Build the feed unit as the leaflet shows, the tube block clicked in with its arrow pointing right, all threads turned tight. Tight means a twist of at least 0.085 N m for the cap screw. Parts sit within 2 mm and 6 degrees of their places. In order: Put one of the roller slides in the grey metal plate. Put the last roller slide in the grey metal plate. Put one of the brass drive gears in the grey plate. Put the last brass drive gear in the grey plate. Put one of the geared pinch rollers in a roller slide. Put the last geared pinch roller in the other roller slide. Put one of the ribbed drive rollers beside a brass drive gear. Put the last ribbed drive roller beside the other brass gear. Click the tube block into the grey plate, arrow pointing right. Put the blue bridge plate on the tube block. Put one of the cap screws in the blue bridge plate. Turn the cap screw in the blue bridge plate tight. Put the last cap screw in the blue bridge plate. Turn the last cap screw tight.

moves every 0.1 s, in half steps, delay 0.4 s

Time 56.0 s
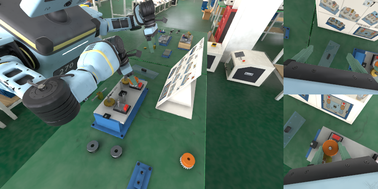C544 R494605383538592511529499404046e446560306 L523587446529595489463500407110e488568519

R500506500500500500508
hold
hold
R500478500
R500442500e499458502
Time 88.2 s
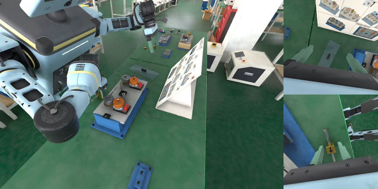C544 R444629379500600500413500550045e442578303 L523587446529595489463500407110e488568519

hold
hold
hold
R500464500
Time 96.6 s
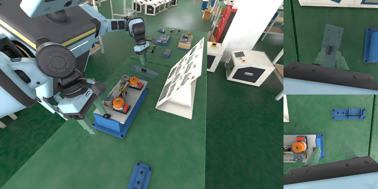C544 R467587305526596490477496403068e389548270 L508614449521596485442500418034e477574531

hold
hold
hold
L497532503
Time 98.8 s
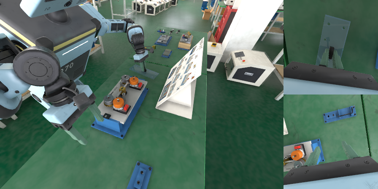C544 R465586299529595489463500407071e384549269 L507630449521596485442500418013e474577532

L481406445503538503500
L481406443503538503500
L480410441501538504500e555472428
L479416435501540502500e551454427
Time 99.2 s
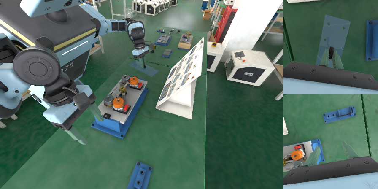C544 R465586299529595489463500407071e384549269 L505617444518597485432501426013e480576528

L475446420501540502500e547452426
L470474402501540502500e545464412
L468490395498540501500e539482405
L468496393496540501500e532494401
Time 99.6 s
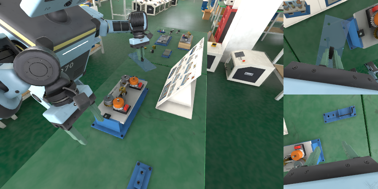C544 R465586299529595489463500407071e384549269 L501597432511598482414501449013e492572513

L468500395496540501500
L466500395498540501500
L467498397496536501500
L468500395494536502500
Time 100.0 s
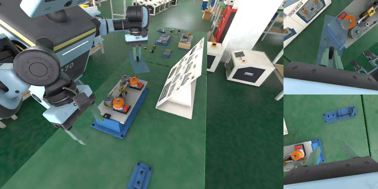C544 R465586299529595489463500407071e384549269 L494589412504598481402500478013e502565494

L468500395494536500500
L470500400494534500500
L475498420496528499500
L483498444496520499500
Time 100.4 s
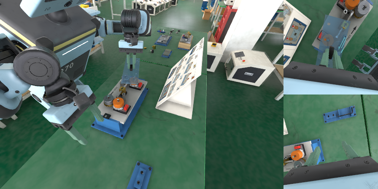C544 R465586299529595489463500407071e384549269 L487589389497598479400499508013e506564471

L493502473
L498506494498502501500
L501506502
hold
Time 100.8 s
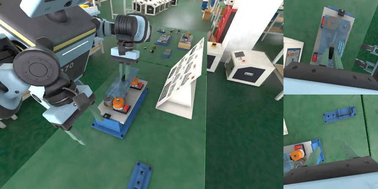C544 R465586299529595489463500407071e384549269 L480589368491597477406499533013e504564450

hold
hold
L499506502
L496512507
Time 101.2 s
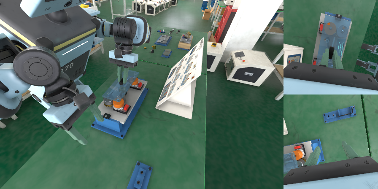C544 R465586299529595489463500407071e384549269 L479590364490597476407500537013e503565448

L494514508498500501500
L494512508
L495508505
L498504501
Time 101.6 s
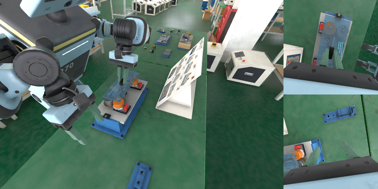C544 R465586299529595489463500407071e384549269 L479591365490597476407500537013e503565448

L500502500
L500504500
L500508500
L500510500
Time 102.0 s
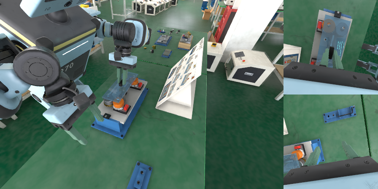C544 R465586299529595489463500407071e384549269 L478594366490596475407500537013e503567450

L500512500
L500512500
L500510500
L500508500
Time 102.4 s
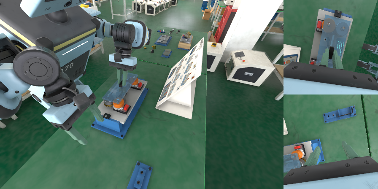C544 R465586299529595489463500407071e384549269 L477595366490596475407500537013e503568450

hold
hold
R525520491492464508490 L500508500500500500517
R547538481484430519481 L500504500
R554548478485420521500 L502474499
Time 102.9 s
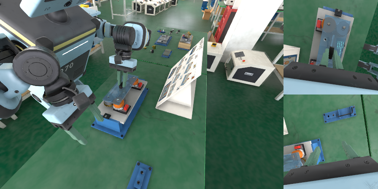C544 R465586299529595489463500407071e384549269 L477597366490596475407500537013e503569450

R554546478486418518491e550504510 L504446507500498500506
R552546478486416518500e551500512 L518454537502480499500
R551544480488416516494 L540482572506460498506
R553546482490416515500 L550496588506452500500
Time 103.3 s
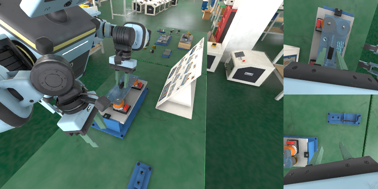C544 R471592296524597491496491400052e388550270 L477597366490596476407500537030e503570450

R553546480491416515494 L548498589506452500506
R554546478493414514500 L548498589506452498500
R552544478497416513495 L548496587504452499506
R552544478499416513500 L548496589504450499500e492488589
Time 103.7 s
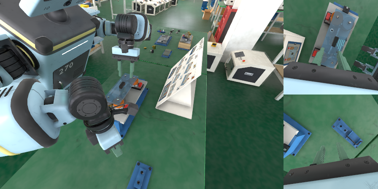C544 R483602291515599495557487419037e400552272 L483590377496597476402500518042e505564457

R551544480499418513500 L549496591503450497504e485468593
R539534484498434509500 L548496589501452498500e479470592
R526522489500454506500 L548496587499452496504
R515516494501476502500 L546496589499450496500
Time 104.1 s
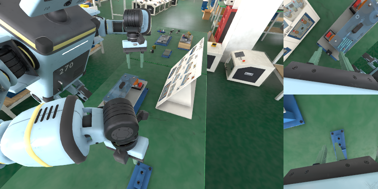C544 R494612286506600499595494470026e413556277 L494589396504598479402500481054e505564476

R506510498500492500497 L548496589497452497503
R499504498500500500497 L548496589497452497500
R500502500 L548496589497452495503
R500502500 L548496587494454493500
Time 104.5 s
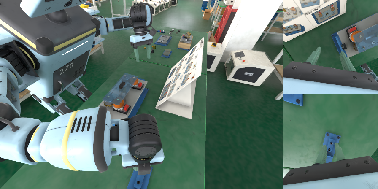C544 R502619283499600500599501514026e425560284 L505588415514598483416503446062e501559496

L545496585492454494500
L537496569495462495500
L526498545497474497500
L514500521498488499500
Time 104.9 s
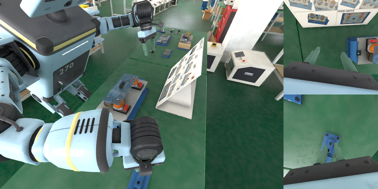C544 R502620283499600500599500515023e426561285 L516587435523596486441502419068e493560512

L504500507
hold
hold
R498520494
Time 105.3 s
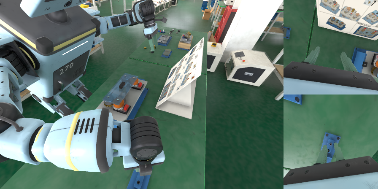C544 R502620283500600500599500514023e426561285 L523587448529595489463500407068e486561523

R499538490
R498538492
R499524498
R500516500
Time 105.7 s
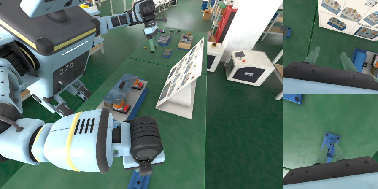C544 R502620283500600500599500515023e426561285 L523587448529595488463500407068e485561524

R500510500
hold
hold
R500500500499500498477
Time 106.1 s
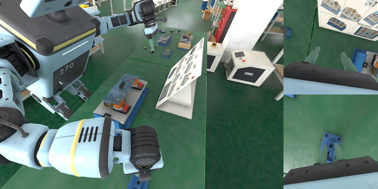C544 R502627281499600500599501514023e426564285 L523587448529595488463500407068e485561524

hold
hold
hold
hold
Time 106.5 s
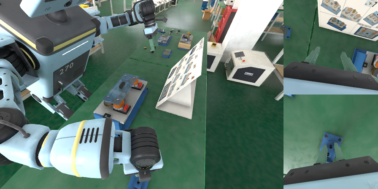C544 R502628281500600500599500514022e426565285 L523587448529595488463500407068e485561524

hold
R500474500
R499444504500496500500e499468498
R493424527500474500500e495458495
R483416554501452502500e488456493 Le496490501
R480414565501442502500
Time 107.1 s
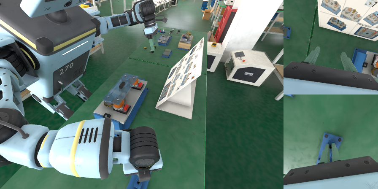C544 R502628281500600500599500514008e426565284 L523587448529595488463500407068e485561524

R480412567500440500500
R478418568501440502500
R479418572501438502500
R476440583500438500500
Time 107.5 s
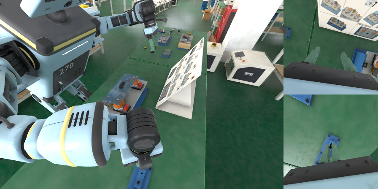C544 R500614287500600500594500533008e424557283 L523587448529595489463500407068e485560524

R472462596500438500500
R469480603501440502500
R470488605501440502500e517486516
R470492605500440500500
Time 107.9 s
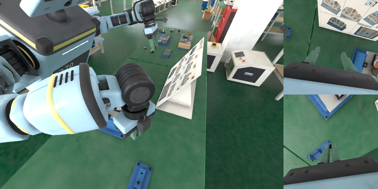C544 R496595303500600500570500572008e423549284 L523587448529595489463500407068e485560524

R470490605500442500500
R470492605501442502500
R470492605501440502500
R470492605502442499500e538486544
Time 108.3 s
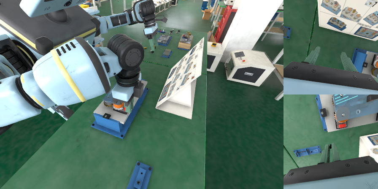C544 R490589325500600500529500596008e425545286 L523587448529595489463500407068e485560524

R468492608502440499500
R470494605500438500500
R472502598501442502500
R482520565501464502500
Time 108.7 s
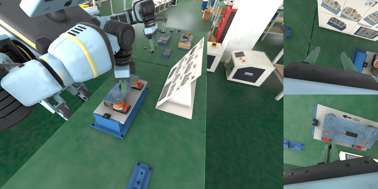C544 R484587348500600499484501599008e433544293 L523587448529595489463500407068e485560524

R490534532502484499500
R496530509
R501516502
R500510500
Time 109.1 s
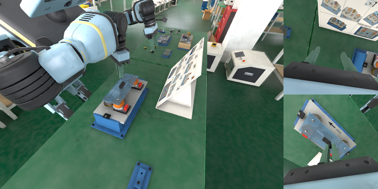C544 R478586372500600500442500582008e442542305 L523587448529595489463500407068e485560524

R500506500
R502504499
hold
R500502500
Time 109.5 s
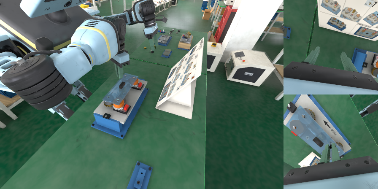C544 R476592376500600500437500577008e444545307 L523587448529595489463500407068e485560524

hold
hold
hold
R500506500
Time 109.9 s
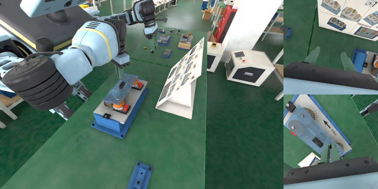C544 R477593376500600500437500577008e444546307 L523587448529595489463500407068e485560524

R500510500499500502500
R498512501
R498512501
R500512500
R500512500
R500510500
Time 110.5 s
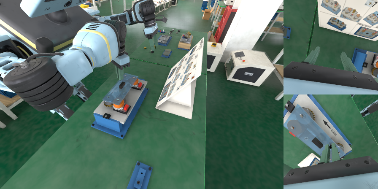C544 R477594376499600500437500577008e445546307 L523587448529595489463500407068e485560524

R500506500
hold
hold
R500504500500548500500e498490501
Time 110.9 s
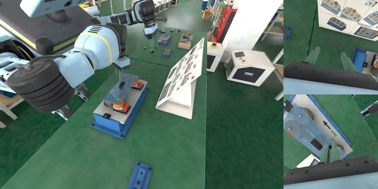C544 R476597376499600500437500577008e445548307 L523587448529595489463500407068e485560524

R500504500500596500500
R500504500500616500500e496482501
R499504498500616500500
R499504498498614501500e494478500
R499504498498616501500
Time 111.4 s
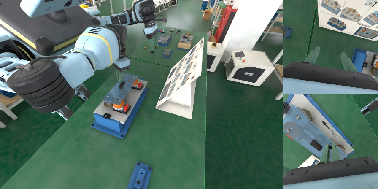C544 R476597376499600500448500585008e445547307 L523587448529595489463500407068e485560524

R499504498498616501500
R499504498498616501500e494476502
R499504498498616501500
R499504496498616501500
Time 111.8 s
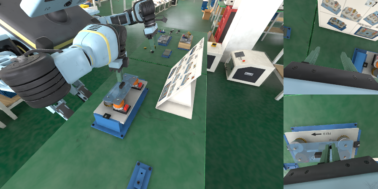C544 R476597376499600500532500595008e444543307 L523587448529595488463500407068e485560524

R497504497498616501500e493476504
R497504497498618501500
R497504497499616502500
R497504497499616502500e492470508
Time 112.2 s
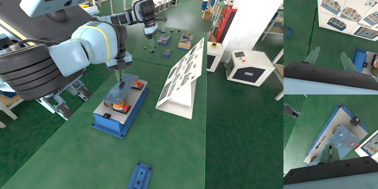C544 R477597376500600500593500536008e443538308 L523587448529595488463500407068e485560524

R497506497498616501500
R495506497498616501500
R495506497499616502500
R495506497497616503500e491468515
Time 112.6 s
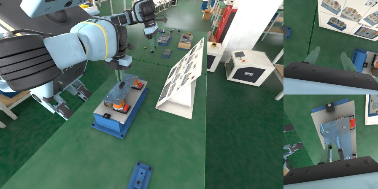C544 R477597376500600500587501451008e441533309 L523587448529595488463500407068e485560524

R495506497497616503500
R495506497499616502500
R495506497499614502500e489466520
R493506498497616503500
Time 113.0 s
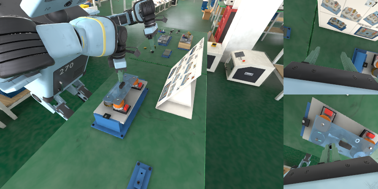C544 R477597376500600501518501402008e440527311 L523587448529595488463500407068e485560524

R493506498497616503500
R495506497497608503500
R495506497499568502500
hold
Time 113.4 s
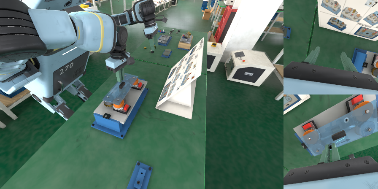C544 R477597376500600501436501423008e437519314 L523587448529595489463500407068e485560524

hold
hold
R495506497498500501510
R495506497498500501509
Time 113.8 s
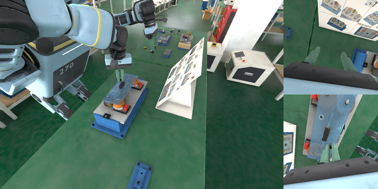C544 R477597376500600501401500485008e435513319 L523587448529595488463500407068e485560524

hold
R500502500
R501502502501474502500e512526484
R501500502501428502500e525562460
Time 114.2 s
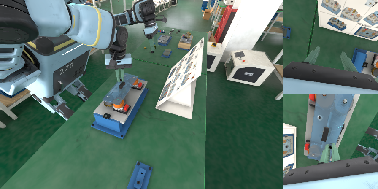C544 R477597376500600500401500487012e435513319 L523587448529595488463500407068e485560524

R502498501502396499500
R502498499502386499500
R501496502500386500500
R502498501500386500500
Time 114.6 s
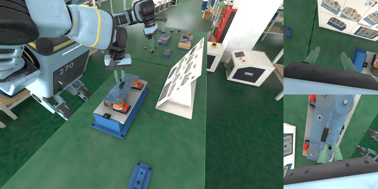C544 R476597376499600500402499479017e436515318 L523587448529595488463500407068e485560524

R502498499502386499500
R500498500502386499500e505524488
R500498500502384499500
R501498502500386500500
